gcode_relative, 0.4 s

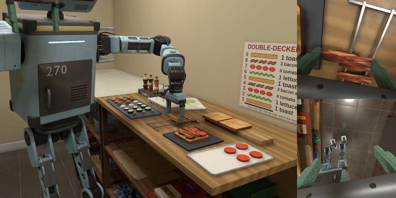R 358 -240 467, 0 0 -100, 0 -100 0, 110. L 410 375 57, 0 0 -100, -94 33 0, 101. Base. Camera 1132 -589 457, -66 71 -25, 73 68 0

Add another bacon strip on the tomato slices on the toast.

T2 G91 G1 X85.6 Y-21.8 Z12.1 A-0.1 B0.2 C0.9 S100.0
